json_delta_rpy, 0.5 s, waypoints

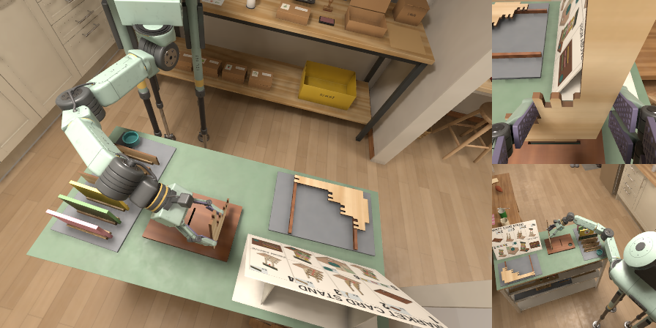R 906 138 164, 32 72 -61, 91 -41 0, 69. Base. Camera 1077 134 762, -49 17 -85, 16 98 10

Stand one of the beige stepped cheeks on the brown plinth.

{"arm": {"position": {"x": 5.0, "y": -2.5, "z": -5.0}, "rotation": {"roll": 0.0, "pitch": -0.1, "yaw": -0.1}, "grip": 0.46}, "base": {"forward": -0.1, "left": 0.1, "turn_left": 0.0}}
